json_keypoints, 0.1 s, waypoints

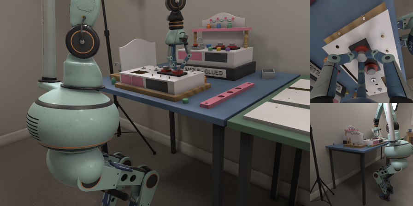R 277 -185 875, 0 0 -100, -53 85 0, 20, tips 0 -18 146, 17 9 145, -15 8 146. Base. Camera -485 -850 1060, 64 69 -32, 72 -70 -7
{"arm": {"points": [277.5, -185.2, 994.5, 288.1, -202.3, 874.6, 266.7, -168.5, 874.5], "thumb": [0.0, -18.0, 145.7], "index": [16.7, 9.4, 145.4], "middle": [-14.7, 8.3, 145.8]}, "base": [0.0, 0.0, 0.000]}

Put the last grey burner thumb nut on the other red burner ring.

{"arm": {"points": [277.4, -185.3, 992.5, 284.1, -196.1, 872.6, 270.7, -174.7, 872.5], "thumb": [0.0, -1.5, 137.6], "index": [-4.3, -2.3, 132.7], "middle": [6.7, -3.9, 132.7]}, "base": [0.5, 0.3, 0.001]}
